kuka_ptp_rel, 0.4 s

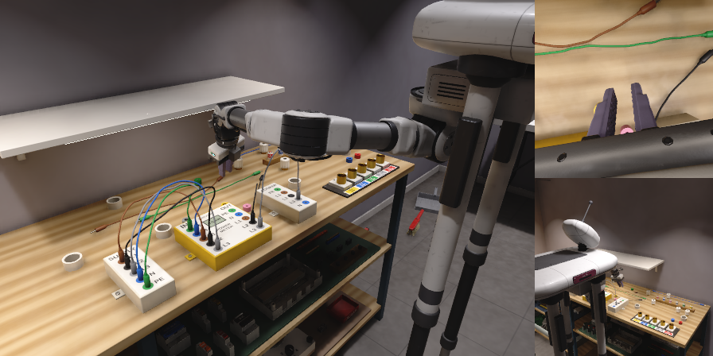R joints -76 100 97 97 78 60 -25, 780 212 111, 33 -17 -93, 8 -98 20, 19. Torso joints 677. Base. Camera -97 882 611, 64 -63 -43, -70 -71 0

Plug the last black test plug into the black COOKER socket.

PTP_REL {A1 1.70, A2 -9.92, A3 -3.38, A4 3.62, A5 0.96, A6 -8.25, A7 23.75}
GRIP(47.4)
